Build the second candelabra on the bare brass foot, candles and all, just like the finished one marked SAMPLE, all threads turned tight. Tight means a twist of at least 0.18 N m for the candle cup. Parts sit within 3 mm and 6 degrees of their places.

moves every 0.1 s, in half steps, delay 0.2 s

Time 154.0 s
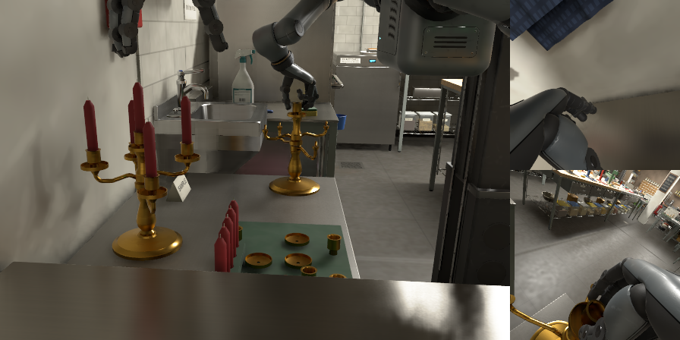C516 R531552592496598518596499528032t517522623i526571624m506571624r487540567e564466629 L478501390500600500585500552096t517513622i529394623m506393625r482393621e579491378

Rt501503499i500500499m500500499
Rt502513496i500498498m500497497r500500497
Rt502521493i500493497m500492496
Rr500500497
Rt502521493i499489497m500489496r500500497
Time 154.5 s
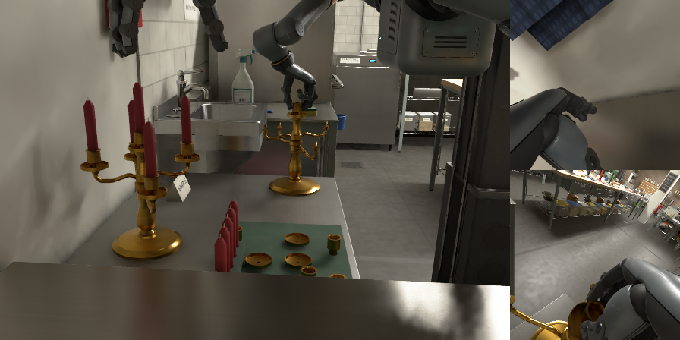C516 R531552592496598518596499528021t517528623i525565624m506566624r487540564e564466629 L478502390500600500585500552096t517513622i529394623m506393625r482393621e579491378

Rr500500497
Rr500500497
Rr500500497
R502498499500504500500
R502498499500526500500r500501498e499490498
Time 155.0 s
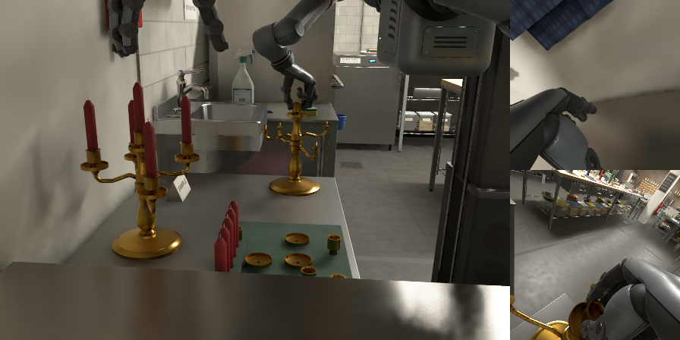C516 R531552592496598518596499528020t517528623i525565624m506565624r487540560e564466629 L478501390500600500585500552096t517513622i529394623m506393625r482393621e579491378

R501498502500552500500
R500498500500576500500
R500500500501592502500i499491497r500501499
R501500502501602502500
R501498502498604501500
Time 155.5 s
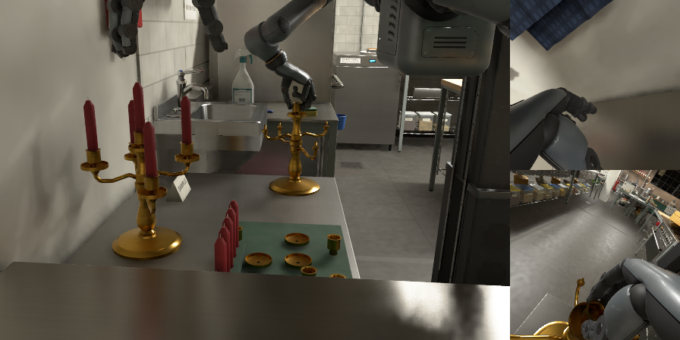C516 R531552592505598519597500474020t516528623i525564624m506565624r487541558e566463630 L478502390500600500585500552096t517513622i529394623m506393625r482393621e579491378

R501498502498606501500
R501498502500608500500
R501498502500608500500
R501498502499606503500
R503498501499606503500
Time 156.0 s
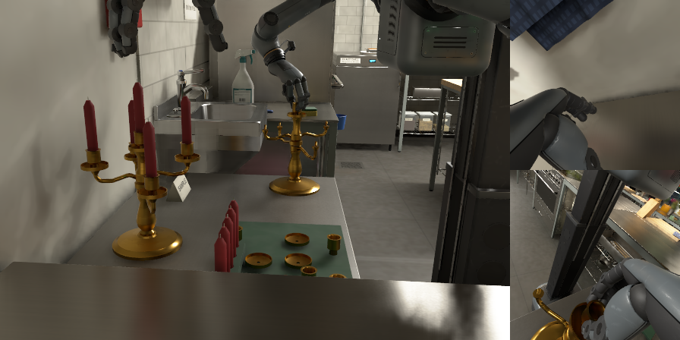C516 R531552593519598505530499405020t516528623i525564624m506565624r487542557e582457631 L478501390500600500585500552096t517513622i529394623m506393625r482393621e579491378

R503498501501608502500
R503500501500604500500e579464475
R503498501501594502500
R501498502501578502500
R501498502499558503500
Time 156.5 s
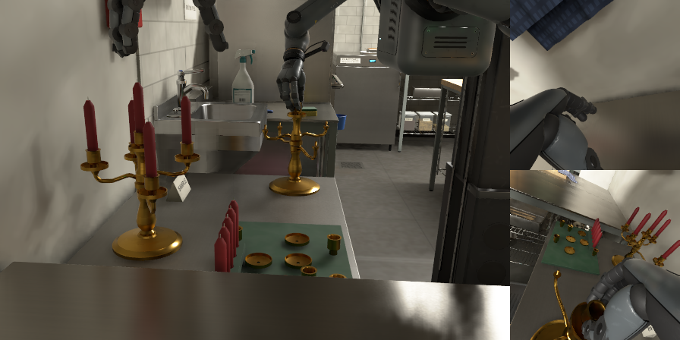C516 R531552593515598488439500421020t515529623i525564624m506566624r487542557e602447625 L478501390500600500585500552096t517513622i529394623m506393625r482393621e579491378

R500498500499532503500t505521493r500501499
R500498500500510500500
hold
hold
hold
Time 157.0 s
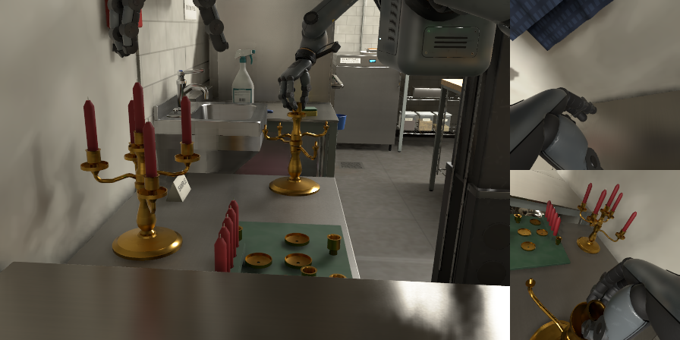C516 R531552593511598484420499441020t516529623i525565624m506566624r486543556e607443622 L478501390500600500585500552096t517513622i529394623m506393625r482393621e579491378

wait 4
Rt502511497i500495499m500495498
R500496500500496500500t499500500i500499500m500499500
R500496500500474500500t500499500i500501500m500501500
R500498500500448500500t500499500i500501500m500501500
R500500500500424500500t500499500i500502500m500502500
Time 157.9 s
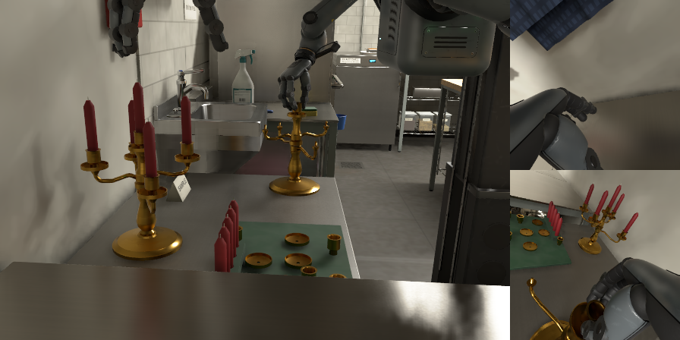C516 R531552592511598486425499434023t516527623i525566624m506567624r486543556e606444623 L478501390500600500585500552096t517513622i529394623m506393625r482393621e579491378

R498500501500408500500t500498500i500503500m500502500
R497500499502398499500t500496500m500504500
R498502496501394497500t500497500
R500500496501392497500t500498500i500502500m500502500r500499503
R499500498500392500500t500498500i500502500r500499505
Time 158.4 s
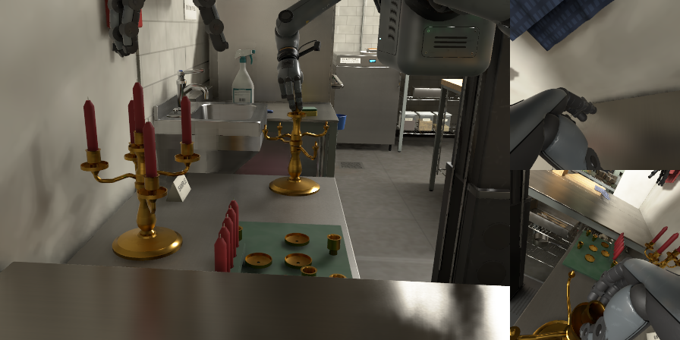C516 R531552593518598499500499400030t516523623i526569624m506571624r486543556e589453630 L478501390500600500585500552096t517513622i529394623m506393625r482393621e579491378

R499500498500394500500i500502500r500499505
R501500497502392499500r500499506
R501500497502392499500r500499505e438522494
R504500498502394499500r500499504
R504500498502398499500
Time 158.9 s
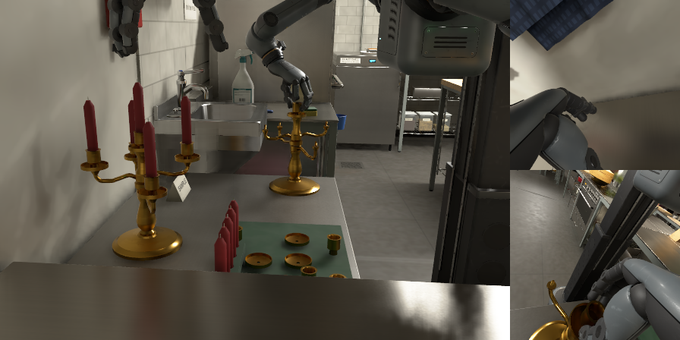C516 R531552593510598515585499448034t516522623i526572624m506572624r487541564e570462630 L478501390500600500585500552096t517513622i529394623m506393625r482393621e579491378

R503500497502404499500
R502500499501422502500
R502502499501440502500
R502502499502468499500
R502500499
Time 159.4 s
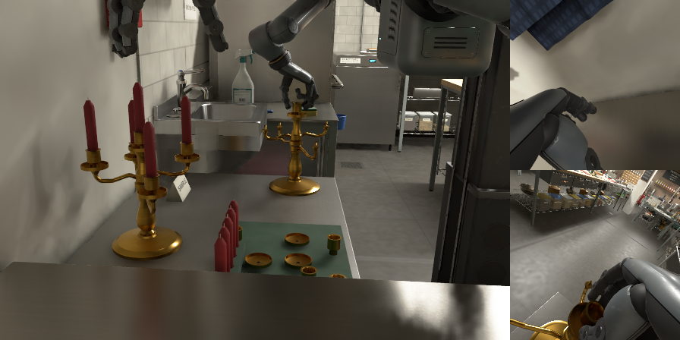C516 R531552592497598518598499520034t516521623i526572624m506572624r487540566e564465629 L478502390500600500585500552096t517513622i529394623m506393625r482393621e579491378

hold
hold
hold
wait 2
R500502500
hold
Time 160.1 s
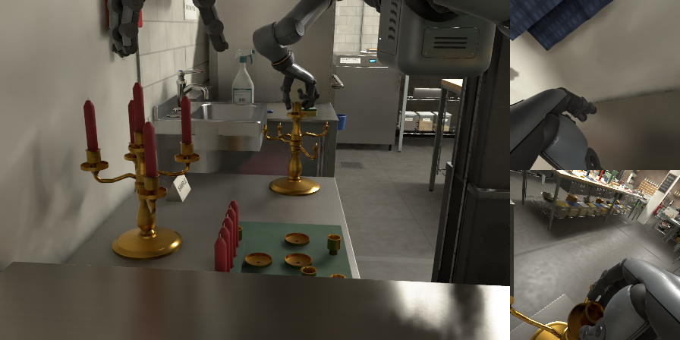C516 R531552592496598519596499528034t516521623i526572624m506572624r487540566e564466629 L478501390500600500585500552096t517513622i529394623m506393625r482393621e579491378

hold
hold
Rt501505500i500495500m500495500
Rt501510500i499490500m500489500
Rt500511500i499490500m500489500
Rt500501500i500502500m500501500
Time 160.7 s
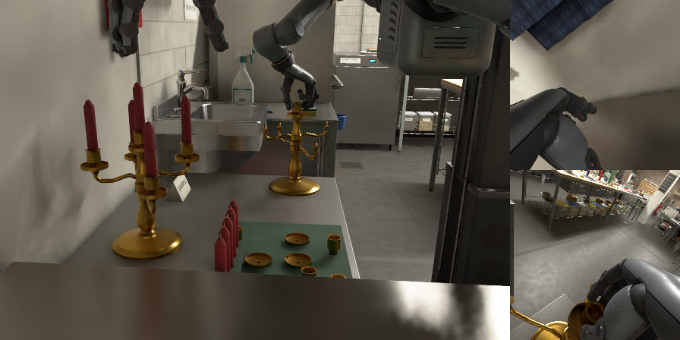C516 R531552592496598519596499528025t517525623i525567625m506567625r487540566e564466629 L478501390500600500585500552096t517513622i529394623m506393625r482393621e579491378

Rt501508497i500500498m500499497r500500498
R500500500t502517494i500495497m500495496r500500497
Rt502520493i499492497m500492496
Rt502521494i499490498m500490497r500500497
Rt502520494r500500497
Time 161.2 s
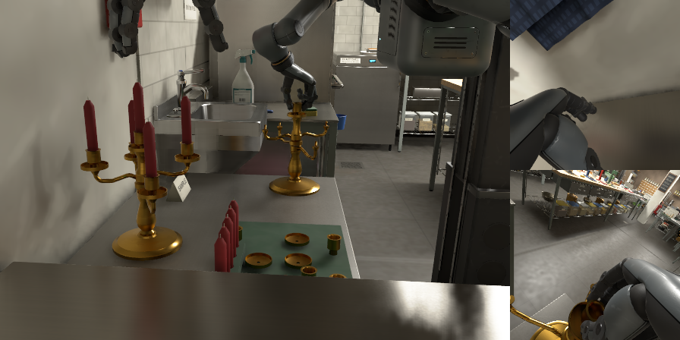C516 R531552592496598519596499528021t517528622i525566623m506566624r487540564e563466629 L478502390500600500585500552096t517513622i529394623m506393625r482393621e579491378

hold
Rr500500497
hold
R500498500500512500500
R500498500498536501500r500501498
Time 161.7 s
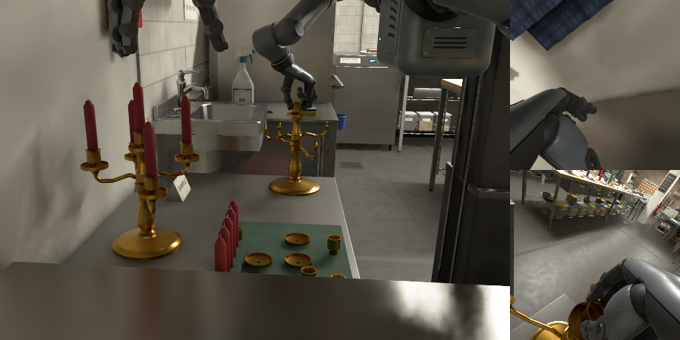C516 R531552592496598519596499528020t517528623i525565624m506565624r487540559e563466629 L478501390500600500585500552096t517513622i529394623m506393625r482393621e579491378

R500500500498562501500e506486499
R500500500500584500500
R501500502500598500500r500501499
R501500502500602500500
R501498502500604500500
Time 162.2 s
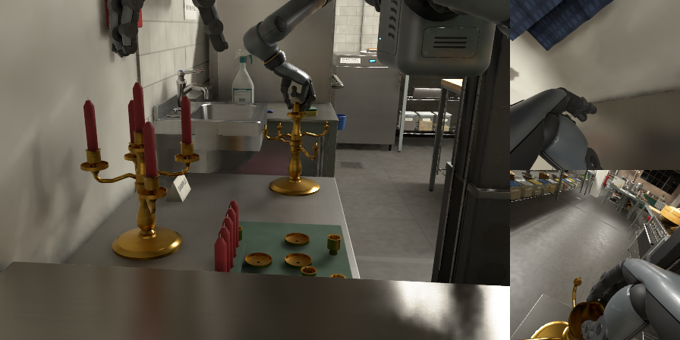C516 R531552592507598517594499467020t516528623i525564624m506565624r487542557e567463630 L478502390500600500585500552096t517513622i529394623m506393625r482393621e579491378

R501500502500604500500
R501500502500606500500
R501498502501604502500
R501500502499602503500t507520494m500490496r500501500
R503500501499598503500
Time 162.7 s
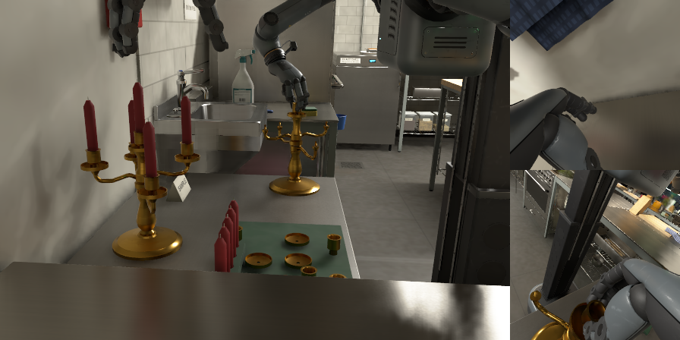C516 R531552593519598504524499403020t513528622i525564624m506566624r487542557e583456631 L478501390500600500585500552096t517513622i529394623m506393625r482393621e579491378

R503498501500590500500
R501500502500576500500
R501500502501566502500e555478481
R501498502501564502500t509520494
R501498502501558502500
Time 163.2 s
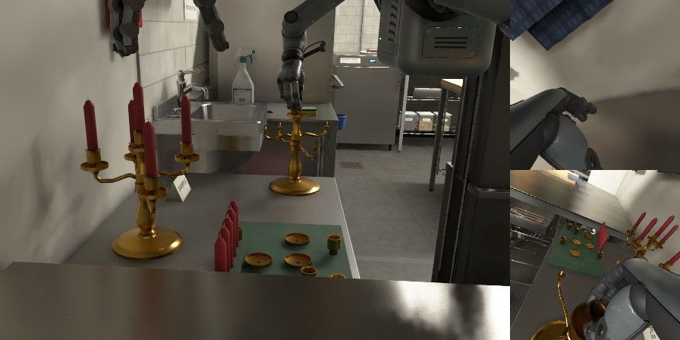C516 R532552592516598490449499414020t513529622i525564624m506566624r486543557e600448626 L478501390500600500585500552096t517513622i529394623m506393625r482393621e579491378

R501500502500554500500
R498498501498540501500
R497498503501518502500
Rt505519494m500487495
hold
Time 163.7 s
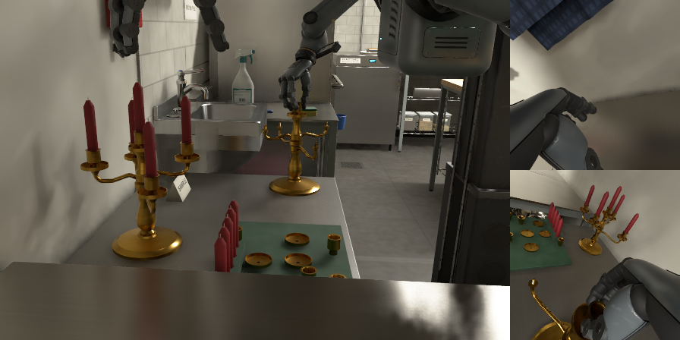C516 R532552592510598484420498441019t518530623i525563624m506567625r486543557e607444622 L478501389500600500585500552096t517513622i529394623m506393625r482393621e579491378

R495498504500500500500
Rt502509498i500497499m500493498
Rt499500500i500501500m500500501
Rt500499500m500501500
R498500505t500499500i500501500m500502500
Rt500499500i500501500m500502499
